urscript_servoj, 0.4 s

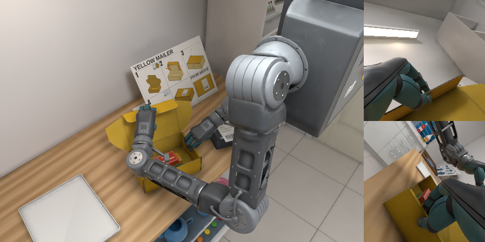R joints -7 10 -45 101 -147 40 118, 325 113 936, 35 23 -91, 2 97 26, 5, tips 15 36 124, 20 57 125, 4 54 125, -13 51 121. L joints -17 11 10 99 121 -60 -104, 451 194 1090, 59 -69 -41, -29 30 -91, 0, tips 18 -41 124, 21 -55 126, 3 -53 126, -13 -51 123. Torso joints 661. Base. Camera -186 700 1794, 51 -53 -68, -72 -69 -1
servoj([-0.1221, 0.1795, -0.7812, 1.7580, -2.5635, 0.6983, 2.0548]) # right
rq_move(242) # right
set_thumb([0.015, 0.036, 0.124]) # right
set_index([0.020, 0.057, 0.125]) # right
set_middle([0.004, 0.054, 0.125]) # right
set_ring([-0.013, 0.051, 0.121]) # right
servoj([-0.2978, 0.1843, 0.1796, 1.7302, 2.1203, -1.0416, -1.8066]) # left
rq_move(255) # left
set_thumb([0.018, -0.041, 0.124]) # left
set_index([0.021, -0.055, 0.126]) # left
set_middle([0.003, -0.053, 0.126]) # left
set_ring([-0.013, -0.051, 0.123]) # left
set_torso([0.661])
set_base([0.000, 0.000, 0.0000])

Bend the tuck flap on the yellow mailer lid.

servoj([-0.1225, 0.1807, -0.7820, 1.7579, -2.5604, 0.6958, 2.0529]) # right
rq_move(255) # right
set_thumb([0.015, 0.056, 0.116]) # right
set_index([0.020, 0.045, 0.120]) # right
set_middle([0.005, 0.047, 0.121]) # right
set_ring([-0.012, 0.049, 0.120]) # right
servoj([-0.4119, 0.2304, 0.1896, 1.7895, 2.2583, -1.0568, -1.9038]) # left
set_thumb([0.018, -0.061, 0.115]) # left
set_index([0.020, -0.046, 0.122]) # left
set_middle([0.004, -0.045, 0.122]) # left
set_ring([-0.012, -0.045, 0.120]) # left
set_base([0.000, 0.000, 0.0001])
